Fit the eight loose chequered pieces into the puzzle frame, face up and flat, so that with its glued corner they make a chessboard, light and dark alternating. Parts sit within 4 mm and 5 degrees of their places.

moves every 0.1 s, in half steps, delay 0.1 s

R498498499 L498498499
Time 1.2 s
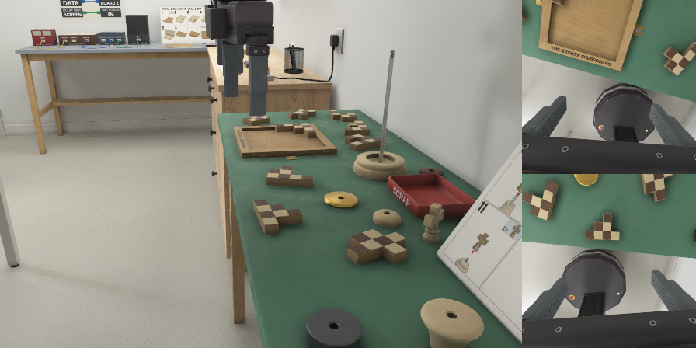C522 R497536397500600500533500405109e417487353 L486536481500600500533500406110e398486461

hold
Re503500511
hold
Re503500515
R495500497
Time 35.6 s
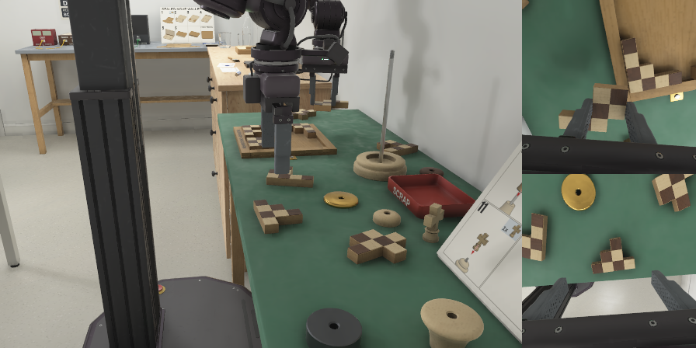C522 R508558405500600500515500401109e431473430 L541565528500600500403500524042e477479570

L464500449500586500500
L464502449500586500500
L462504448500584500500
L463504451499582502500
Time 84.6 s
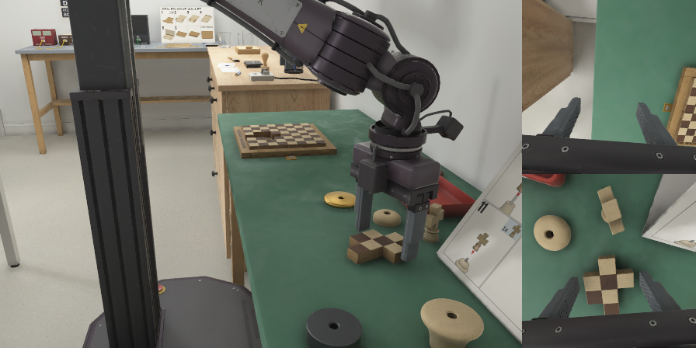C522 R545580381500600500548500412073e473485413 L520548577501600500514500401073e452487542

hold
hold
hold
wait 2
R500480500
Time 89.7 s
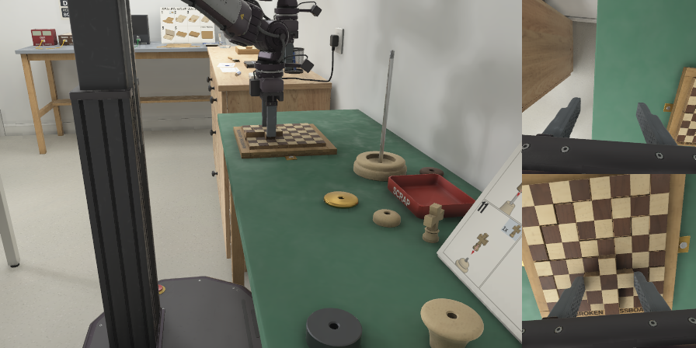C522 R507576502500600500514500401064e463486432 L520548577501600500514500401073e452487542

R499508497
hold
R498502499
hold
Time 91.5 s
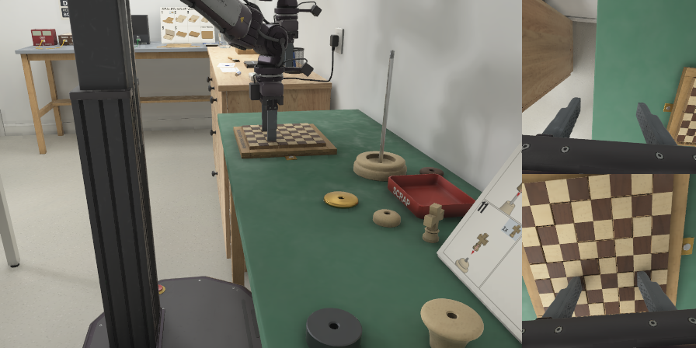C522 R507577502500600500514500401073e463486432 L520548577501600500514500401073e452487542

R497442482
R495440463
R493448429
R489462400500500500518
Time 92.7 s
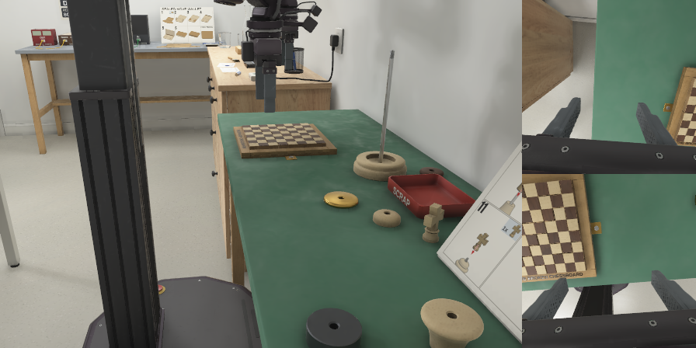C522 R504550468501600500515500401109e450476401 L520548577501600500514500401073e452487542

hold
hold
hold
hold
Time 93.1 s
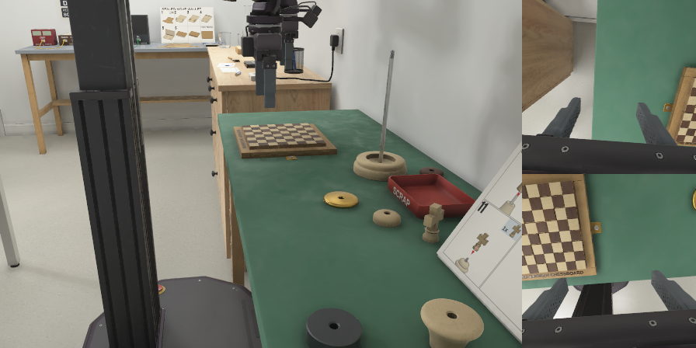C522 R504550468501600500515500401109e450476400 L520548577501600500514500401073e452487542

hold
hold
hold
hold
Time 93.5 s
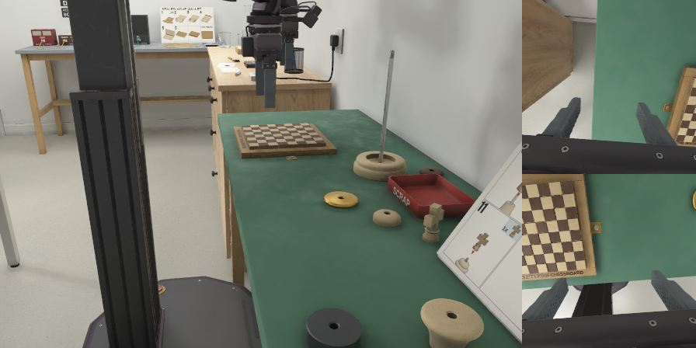C522 R504550468500600500515500401109e450476400 L520548577501600500514500401073e452487542

hold
hold
hold
hold
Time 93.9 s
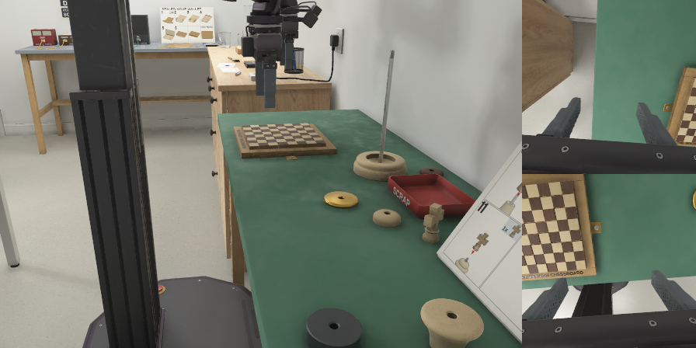C522 R504550468500600500515500401109e450476400 L520548577501600500514500401073e452487542

done
